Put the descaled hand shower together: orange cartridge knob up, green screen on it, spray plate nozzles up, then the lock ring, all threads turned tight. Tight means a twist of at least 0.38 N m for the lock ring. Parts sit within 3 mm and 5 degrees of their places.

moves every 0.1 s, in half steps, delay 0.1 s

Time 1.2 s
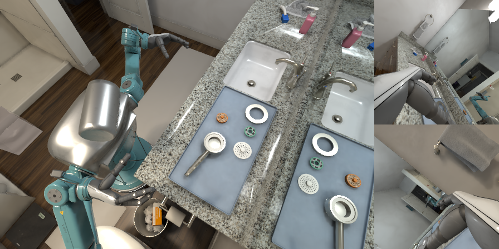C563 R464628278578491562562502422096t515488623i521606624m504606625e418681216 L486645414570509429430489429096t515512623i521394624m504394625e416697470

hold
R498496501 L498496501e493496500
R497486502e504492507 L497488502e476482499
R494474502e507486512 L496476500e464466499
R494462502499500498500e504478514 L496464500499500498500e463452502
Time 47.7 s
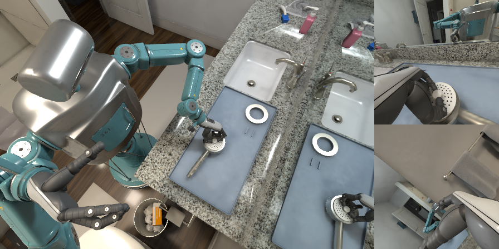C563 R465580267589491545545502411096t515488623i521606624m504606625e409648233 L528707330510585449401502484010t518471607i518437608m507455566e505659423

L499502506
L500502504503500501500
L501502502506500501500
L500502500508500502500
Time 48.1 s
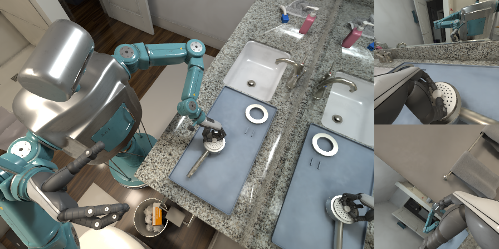C563 R465580267589491545545502411096t515488623i521606624m504606625e409648233 L528707331510586450401502484010t518471607i518437608m507455566e504659424

L499504498507500500500
L499504498504500500500
L500506500
L500508500
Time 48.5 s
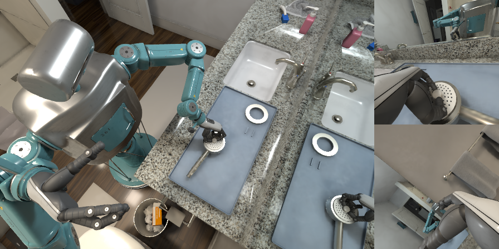C563 R465580267589491545545502411096t515488623i521606624m504606625e409648233 L528708331510588453401503484010t518471606i518437608m507455566e505659422

L500500500t500497499i500504499m500500501
Lm500501500
Lm500500499
Lt501497498
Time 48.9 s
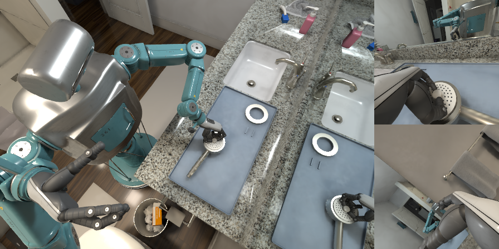C563 R465581267589491545545502411096t515488623i521606624m504606625e409648233 L528708331510588453401502484010t518471607i518437608m507456566e505659422

hold
hold
Lm500500499
Lt499499499i500502499
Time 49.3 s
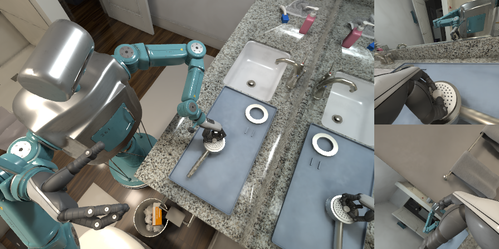C563 R465580267589491545545502411096t515488623i521606624m504606625e409648233 L528708331510588453401503484010t519471607i518437608m507456565e505659422

Lt500501500i500499500m500500501
Lm500500501
Lt500502500i500498500
Lt500503500i500497500
Lt499504500i499496500
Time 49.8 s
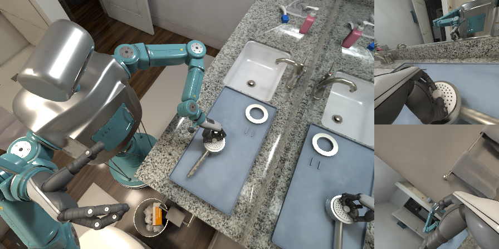C563 R465580267589491545545502411096t515488623i521606624m504606625e409648233 L528708331510588453401502484012t519472607i518435608m507456565e505659422

Lt499507501i499493500m500501504
Lt498505500m500500506
Lm500500506
Li500499499m500500505
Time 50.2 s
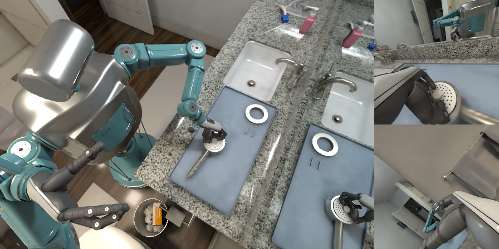C563 R465580267589491545545502411096t515488623i521606624m504606625e409648233 L528708331510588453401502484022t517479607i517428608m507456570e505659422

L500498500t499501500
L500496500
L502478499t499500500
L504458502501500502500t500499500
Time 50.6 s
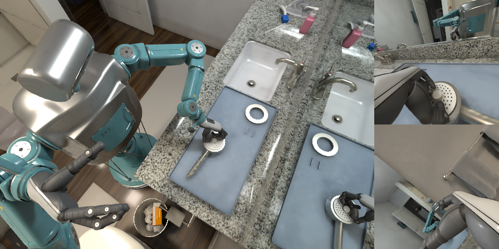C563 R465580267589491545545502411096t515488623i521606624m504606625e409648233 L528707331510588453401502484022t516479607i517428607m507456574e505659422

L521456515507498503500
L545468531512496504500
L569482546518494505500
L583490556520492506500e499474513
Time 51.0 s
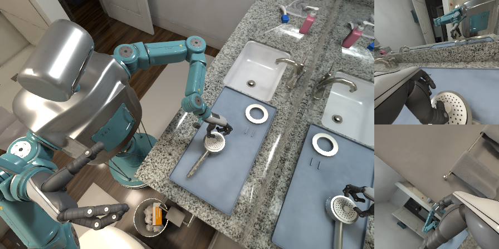C563 R465580267589491545545502411096t515488623i521606624m504606625e409648233 L534700335509591459402501482022t516479607i517428607m507456574e505655424

L590496559523490507500e500478507
L591496561524490508500e502482499
L591496561523492507500e505484492
L591496561525492506500
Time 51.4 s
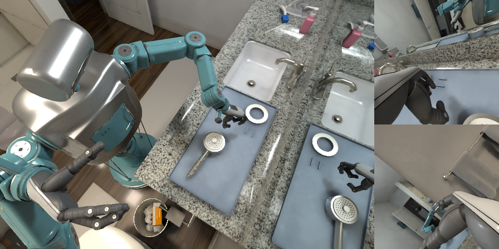C563 R465580267589491545545502411096t515488623i521606624m504606625e409648233 L553699348505597475403499476022t516479607i517428607m507456574e505650425

L591498561525490506500
L590498559523490507500
L588502560522492505500
L586506557519492504500
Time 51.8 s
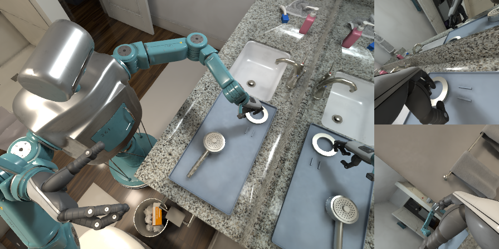C563 R465580267589491545545502411096t515488623i521606624m504606625e409648233 L572698362501600492405499470022t516479607i517428607m507456574e507648421

L568512547514494503500
L544516529e505500478
L525516517
L513512509
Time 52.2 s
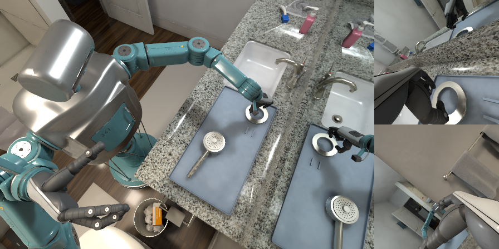C563 R465580267589491545545502411096t515488623i521606624m504606625e409648233 L585701370499600500406499467022t516479607i517428607m507456574e509648414

L506508506
hold
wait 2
L500502500t500502502i500496502m499500502
Lt501513511i499481507m499493517
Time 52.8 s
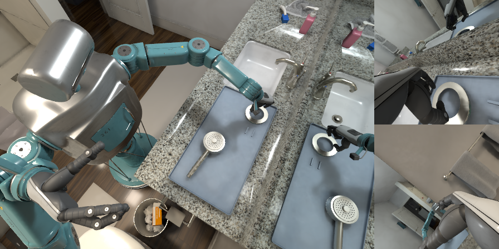C563 R465580267589491545545502411096t515488623i521606624m504606625e409648233 L586702371500600500406500467022t516479607i517428607m507456574e509649413

Lt501531514i501464506m498466538
Lt499546504i504455499m497436536
Lt496542491i505463493m498425515
Lt497527486i504479493m501449498
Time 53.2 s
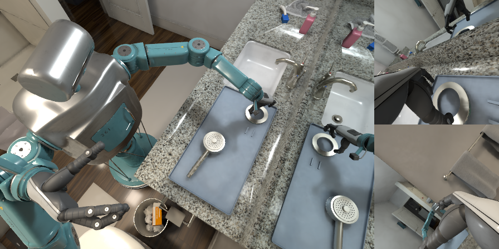C563 R465580267589491545545502411096t515488623i521606624m504606625e409648233 L586703371500600500406500467086t517509621i517391615m503425612e509649413

Lt500511491i502492496m501476494
Lt501504496m501490495
Rt500501500i500499500m500499500 Lt501500500i500502502m500498501
Rt500506501i500494501m500493500 L500514500t500494505i500506505m500504504
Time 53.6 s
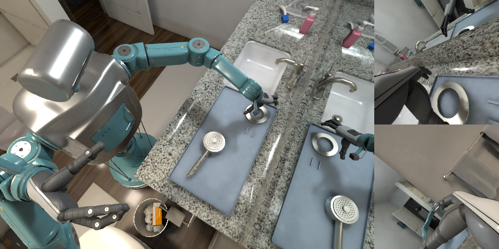C563 R465580267589491545545502411096t515488623i521606624m504606625e409648233 L586703371500600500406500467096t515535608i521370607m504372610e509649413

Rt500512501i500489501m500488500 L499534503i500506505
Rt500515501i500486501m500488500 L499546503502500499500t500495504i500506505m500506504
Rt500513500i500488500m500488500 L499542503t500497502i500506504m500505504
Rt500512500i500489500m500488500 L500534500m500504503
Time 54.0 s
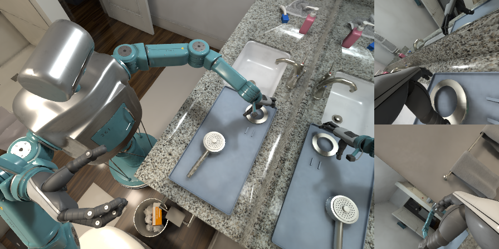C563 R465580267589491545545502411080t515500624i521594626m504595625e409648233 L586708372500600500406500467096t515530612i521377613m504377614e508651413

Rt500506500i500498500m500498500 L500530500t500498501
Rt500501500i500500499m500499500 L500520500t500498502
Rt500502500i500497500m500496500
Rt500513499i500491500m500494499 Lt500498501
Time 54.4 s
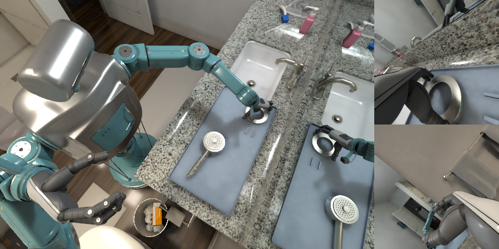C563 R465580267589491545545502411063t515510624i521586625m504588625e409648233 L586714372500600501406500467096t515527614i521381616m504380617e508654412

Rt499500500i500499500m500499500 L500500500t500501499i500501501m500501501
Rt500498500i500500499m500499500 Lt500501499i500499500
Ri500502500 Lt500496502i500504503m500505503
Lt500495503i500505503m500505503
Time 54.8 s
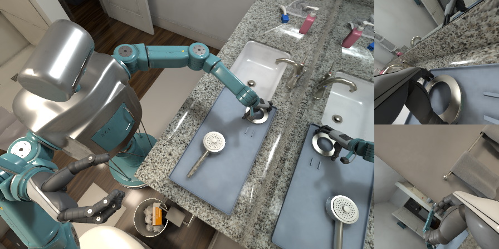C563 R465580267589491545545502411055t515513624i521582625m504584625e409648233 L586715372500600501406500467096t515527615i521381616m504381618e508654412

Li500506504m500505504
Lt500497502i500505503m500504503
Li500504503m500505503
Lt500497502i500505503m500506503
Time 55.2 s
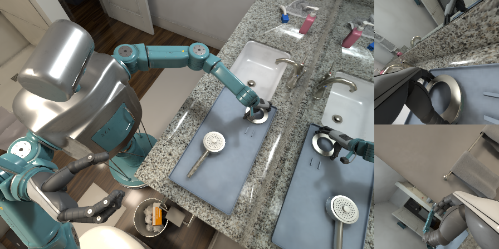C563 R465580267589491545545502411057t515511624i521583625m504583625e409648233 L586715372500600501406500467096t515521618i521387620m504387622e508654412

Lt500497502i500500499m500506503
Li500499499m500506502
Lt500498501m500507501
Lt500499500
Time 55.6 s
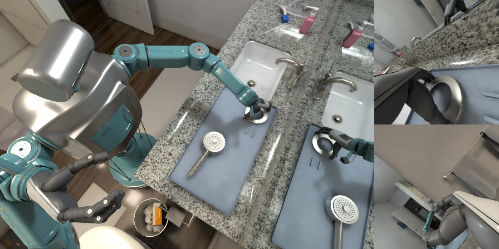C563 R465580267589491545545502411057t515511624i521583625m504583625e409648233 L586714372501600501406501467096t515519620i521389621m504391625e508654412

Lt500496501i500501500m500502500
Lt500492503i500504502m500503501
Lt500489503i500506502m500505501
Lt500489503i500506502m500507501
R506518506498498504500 L500496500i500506502
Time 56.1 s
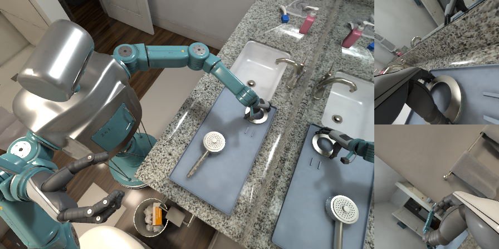C563 R465580267589491545545502411057t515511624i521583625m504583625e409648233 L586714372501600501406501467096t515516621i521389621m504391624e508654412

R515542512492496510500 L500486500m500508501
R523568518486494516500 L500470500
R529586524483492518500 L500458500t499492502
R531596527482490521500 L496448498500498500500e502472503
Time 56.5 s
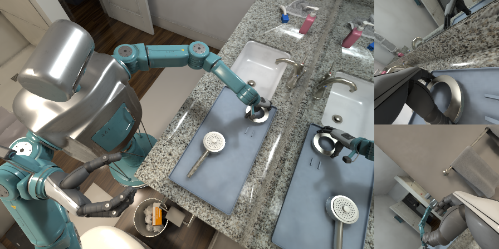C563 R468591270588501548548500412057t515511624i521583625m504583625e408652233 L586710372500600501406500467096t516515621i521389621m504391624e508653413

R534598528482490523500 L490440492500494500500
R533598526482490523500 L469450477500484500500
R534600528481490522500 L444472460500474500500
R534600528481490522500 L432490448500466500500t498492502m501509502
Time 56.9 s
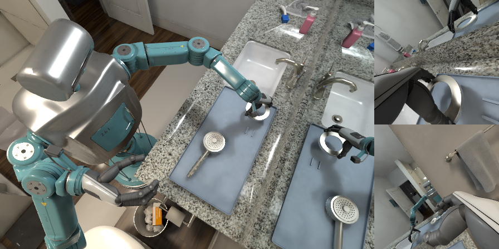C563 R475613276582522553554497416057t515511624i521583625m504583625e405662234 L581700368501600500409501459096t516515621i521389621m504391624e509648413

R534600528481490522500e490530504 L428498446501464502500
R534598528482490523500e493526504 L425500445501464502500e506500456
R534600528482490523500e498526508 L424500444500464500500e505500452
R534598531481490522500e501526513 L425500445500462500500e502504447
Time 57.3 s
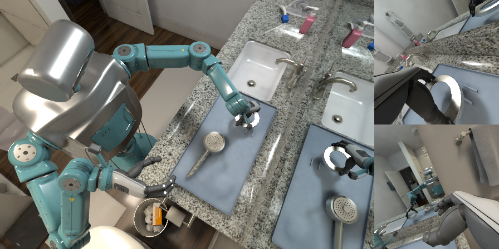C563 R482634282573542554561495421057t515511624i521583625m504583625e404670235 L566699358500600501422501437096t515515621i521389621m504391625e510648407

R534600531481490522500e505524516 L425502445499462503500e501504442
R534598528481490522500e510522515 L425500445499464503500e499488439
R534600528482490523500e513520518 L425500445501464502500e498476437
R535598530483490522500e517518520 L425500445501464502500e494468435
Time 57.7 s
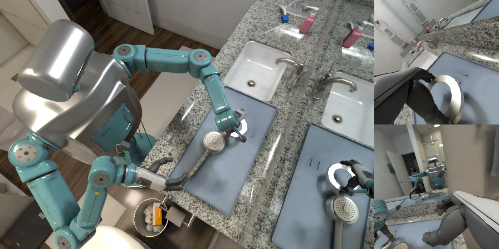C563 R489656288561560552568495427057t515511624i521583625m504583625e405675239 L550699346500600500441500419096t515515621i522389621m504391625e510648395

R535598530482492521500e519516523 L426500447500464500500e491468433
R535600530481490522500 L431500451500468500500e488468436
R535600530481490522500 L439500456501470502500e485474443
R535598530481490522500 L454504465499480503500e488484455
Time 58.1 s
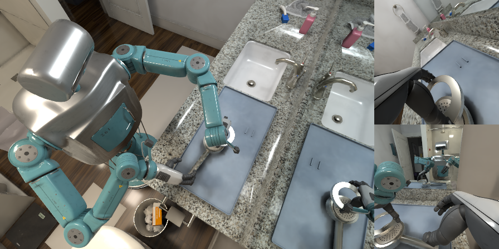C563 R496678294546575547574497432057t515511624i521583625m504583625e409678243 L535699336500600501463501407096t515515621i522389621m504391625e508641382

R534596531482492521500 L468510475498490501500t498493502i499506502e492490472
R528576525486494516500 L481510486e495492484
R518552517490494511500 L489506493500500500500e496494490
R510528508494496506500 L493502497e498492497
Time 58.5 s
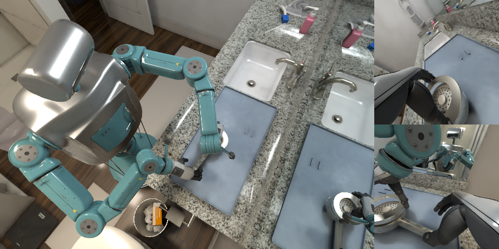C563 R502696300533586540578500437057t515511624i521583625m504583625e415681250 L528701331500600500470500405096t514517621i521390622m504392625e506639375

R505516504497498502500 Le498490497
R504508502498500501500 L499502498
R501504502
L500500500t500491502i499504501m501507501
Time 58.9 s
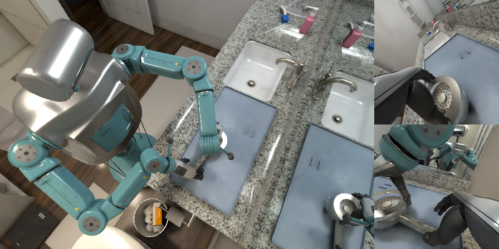C563 R503700301530587538578500438057t515511624i521583625m504583625e416681252 L528701331499600500470500405096t514517621i521391622m504392625e505637374

R500500500
hold
hold
Li499506502m501510501
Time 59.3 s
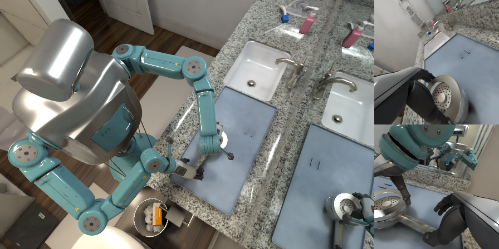C563 R503700301530587538578500438057t515511624i521583625m504583625e416681252 L528701331499600500470500405096t515515621i521389621m504391625e505637374

L500502500
L501506502e499494498
L501510502e498490497
L500510500499500498500e498490497
L500508500e499494498
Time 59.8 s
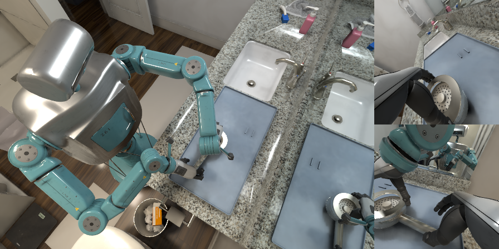C563 R503700301530587538578500438057t515511624i521583625m504583625e416681252 L528703331500600500470500405096t515515621i521389621m504391625e505636374

L500506500e498494494
L500506500e497490495
L500506500e497490495
L500508500
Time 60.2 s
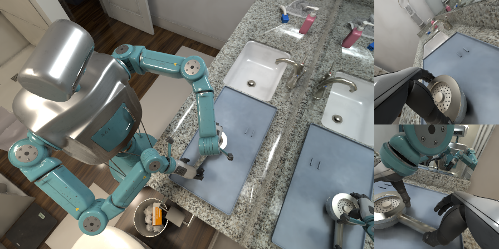C563 R503700301530587538578500438057t515511624i521583625m504583625e416681252 L528704331500600500470500405096t515515621i521389621m504391625e505635373

L500508500
L500508500
L500500500
hold
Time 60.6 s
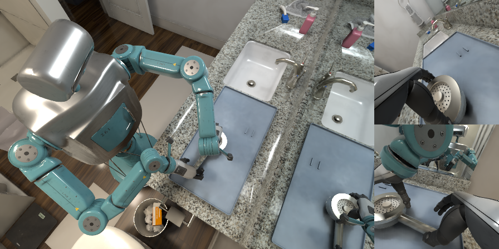C563 R503700301531587538578500438057t515511624i521583625m504583625e416681252 L528705331500600500470500405096t515515621i521389621m504391625e505634373

hold
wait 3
L500504500
L500508500t499494501i500507502
hold
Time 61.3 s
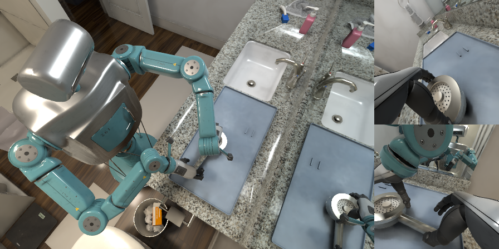C563 R503700301530587538578500438057t515511624i521583625m504583625e416681252 L528705331500600500470500405096t515515621i521389621m504391625e505634373

hold
hold
R502522499t500505500i500495500m500495500
R502542499
R501548497t500505500i500495500m500495500
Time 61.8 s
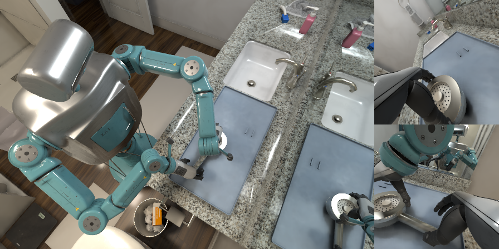C563 R503703301530587538578500438052t515513624i521580625m504580625e416682252 L528705331500600500470500405096t515515621i521390621m504391625e505635373

R500540500t500504500i500495500m500495500
R500532500t500504500i500495500m500495500
R500524500t500504500i500495500m500495500
R502516499t500504500i500495500m500495500
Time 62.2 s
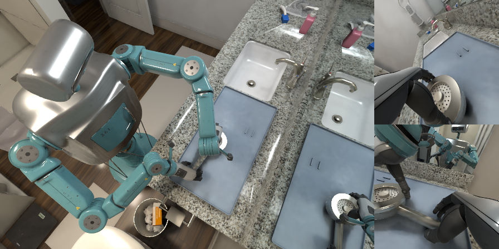C563 R503710300530587538578500438041t515518624i521574625m504574625e413686253 L528705331500600500470500405096t515515621i521390621m504391624e505635373

R502510499t500504500i500495500m500495500
R500506500t500504500i500495500m500495500
Rt500504500i500495500m500495500
Rt500504500i500495500m500495500
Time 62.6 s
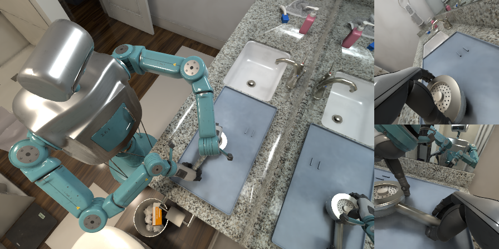C563 R503712300530587538578500438030t515523624i521568625m504568625e412687253 L528705331500600500470500405096t515515621i521390621m504391624e505635373

Rt500505500i500495500m500495500
Rt500505500i500495500m500498500
Rt500505500i500499500m500501500
Rt499505500
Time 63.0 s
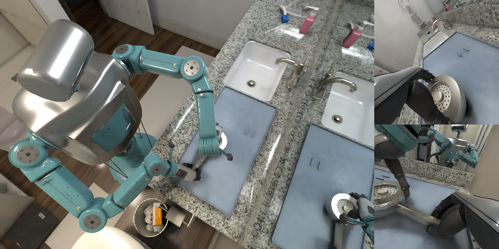C563 R503712300531587538578500438021t516528625i521563626m504564626e412687253 L528705331500600500470500405096t515515621i522390621m504391624e505635373

Rt500504499i500495499m500497499 L500500500
Rt501509497i500490497m500493498
Rt501515495i499486495m500491497
Rt501516495m500494498
Rt501517495i499488496m500494498 L500500500
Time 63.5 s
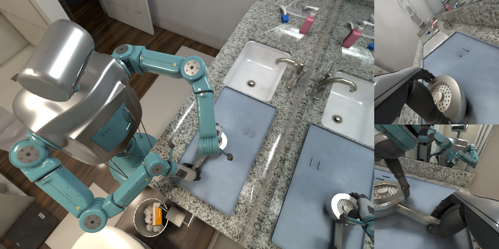C563 R503712300531587538578500438017t515530624i521561625m504563625e412687253 L528705331500600500470500405096t515515621i522390621m505391625e505634373

hold
Rt502517495
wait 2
L500502500500504500500t500492502i498509503m500511502
L500506500500512500500t500491502
L500508500500528500500
L500506500500544500500
L500506500500566500500t498491502
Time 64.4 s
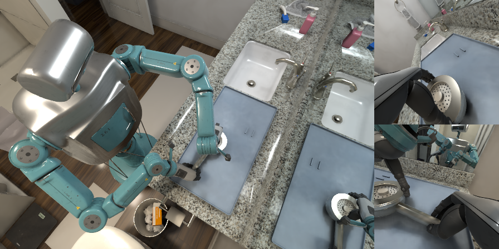C563 R503712300531587538578500438017t515529624i521561625m504562625e412687253 L528705331500600500460500408096t517515621i521390621m503392625e505634374

L500506500500588500500e509474549
L500506500501602502500
L500508500501606502500
L500508500500606500500t497490502i500508503m502511502e507482583
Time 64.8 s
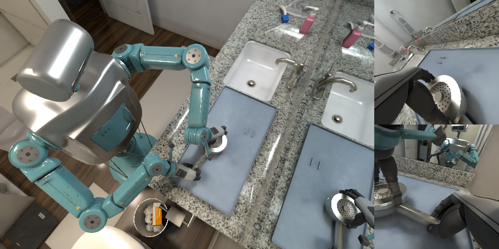C563 R503712300531587538578500438017t515529624i521561625m504562625e412687253 L528705331500600500417500445096t516515621i520390621m503392625e507629384

L498506501498606501500e502484586
L497508499499606503500e503510598
L498508501501606502500e499524600
L498508501500604500500e494530596
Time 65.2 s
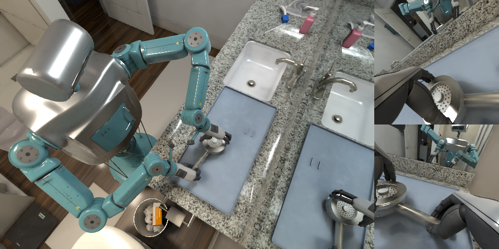C563 R503712300531587538578500438017t515529624i521561625m504562625e412687253 L527705331500600500401500517096t515515621i521390621m504392625e508627402

L498508501501604502500e490524582
L499508503499594503500e490514556
L499508503499578503500e492496529
L499508503499566503500
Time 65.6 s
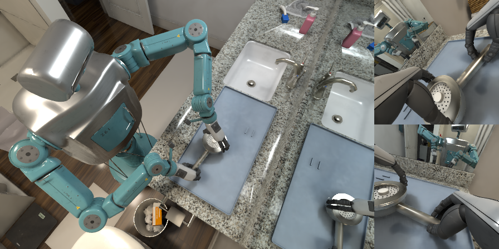C563 R503712301531587538578500438017t515529624i521561625m504562625e412687253 L527705331500600500437500578096t515515621i521390622m504392625e507631418

L501508502501560502500e500510504
L500508500500560500500e504540510
L500508500500562500500e505558508
L500506500501562502500e506564498
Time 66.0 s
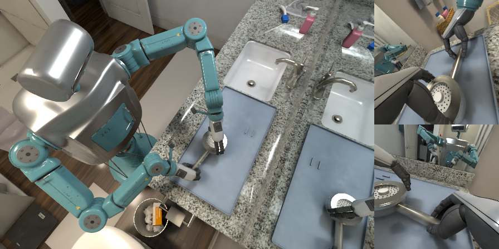C563 R503712300531587538578500438017t515529624i521561625m504562625e412687253 L527705331501600500477500597096t515515621i521390622m504392625e506633421

L500506500501572502500e508566483
L499508503501588502500
L499508503501600502500
L500506500501604502500
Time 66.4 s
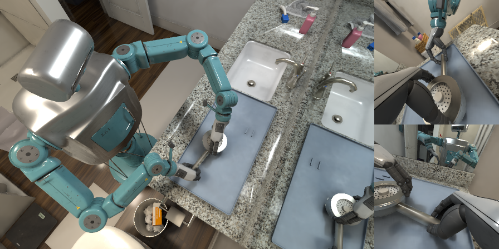C563 R503712300531587538578500438017t515529624i521561625m504562625e412687253 L527705331501600500529500596096t516515621i521390622m504392625e508645417

L500506500501606502500e509516395
L500506500502608499500
L500506500502584499500
L498506501501544502500
